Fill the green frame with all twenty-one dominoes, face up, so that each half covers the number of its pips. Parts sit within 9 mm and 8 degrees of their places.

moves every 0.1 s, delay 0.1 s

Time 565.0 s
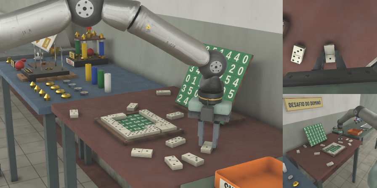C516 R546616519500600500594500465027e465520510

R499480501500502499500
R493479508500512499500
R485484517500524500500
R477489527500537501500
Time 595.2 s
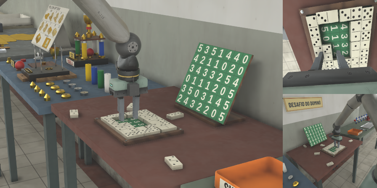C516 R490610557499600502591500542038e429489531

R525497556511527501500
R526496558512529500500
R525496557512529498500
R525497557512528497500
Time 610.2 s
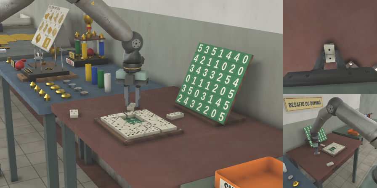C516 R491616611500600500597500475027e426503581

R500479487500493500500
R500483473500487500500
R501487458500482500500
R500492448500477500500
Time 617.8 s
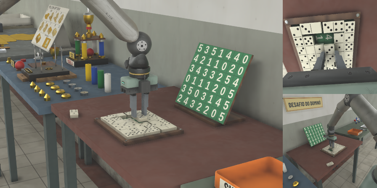C516 R498611567500600500587500548027e431493551

R499505497
hold
R500501499499500500510
R500500499499500500509
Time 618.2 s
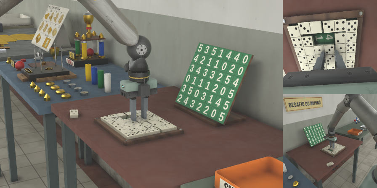C516 R498614566500600501587500548027e432495550

hold
R500500500
R500499500
R500492500
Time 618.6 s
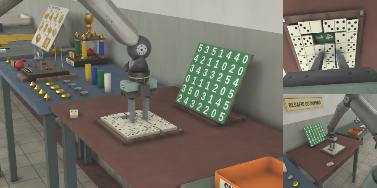C516 R498614566500600500588500548036e432495551

R498486501500500500504
R488491505500502500500
R475498511500504500500
R461498518500506500500
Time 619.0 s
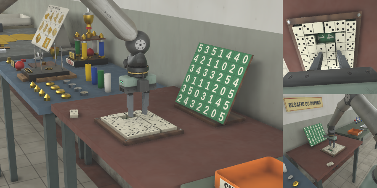C516 R495610567500600500588500547040e429491551

R451495523500508500500
R446496524500508500500
R446498524500508500500
R446500524500508500500
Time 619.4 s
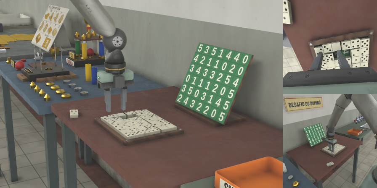C516 R476609576500600500593500538040e419482557

R447502523500508501500e474486519
R450505522500508501500
R455506520500507500500
R466507515500505500500
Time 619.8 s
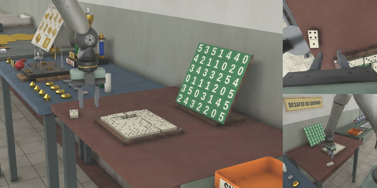C516 R452610586500600500597500526040e407475565

R476509511500504501500
R488506506
R496502502
hold
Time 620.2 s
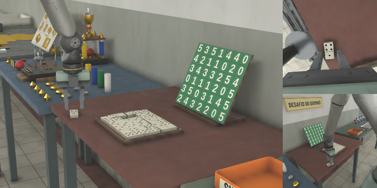C516 R441613591500600500598500520040e403475569

hold
R500507500
R500513500
R500510500
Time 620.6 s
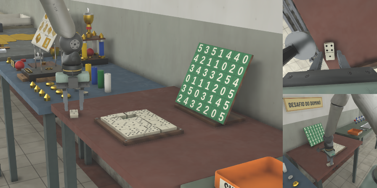C516 R441615591500600500598500520040e404475570

R500503500500500500460
hold
hold
hold
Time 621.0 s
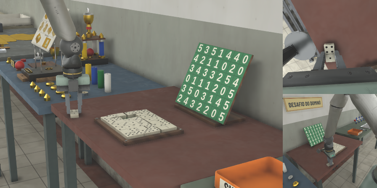C516 R441616591500600500598500520027e406477571

R500499500
R500490500
R502480499500502500500
R514478495500510500500
R528482491500520500500
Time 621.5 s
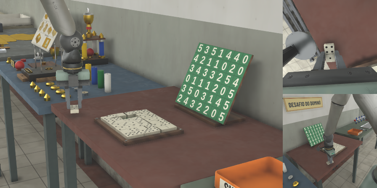C516 R442611591500600500599500517027e403474569

R543488485500532500500
R553493482500540500500
R559497480500543500500
R558500480500543499500e523521509
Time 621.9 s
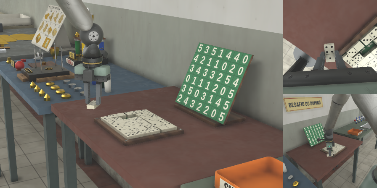C516 R462606584499600500594501466027e407476567

R554503481500541499500
R549506483500536499500
R539508486500528499500
R527507491500520500500
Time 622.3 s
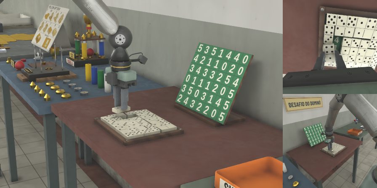C516 R485608576500600500560500420027e418486570

R513504496500510500500
R504502498
hold
hold
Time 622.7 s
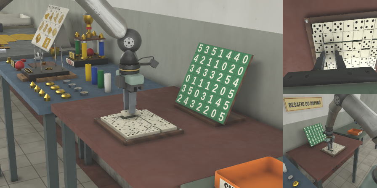C516 R490609574500600500548500413027e422491571

hold
hold
R499500501
hold
hold
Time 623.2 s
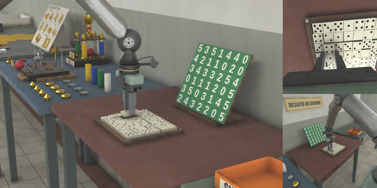C516 R490610574500600500549500413027e422491571

hold
R499507500
R498513500
R498511498
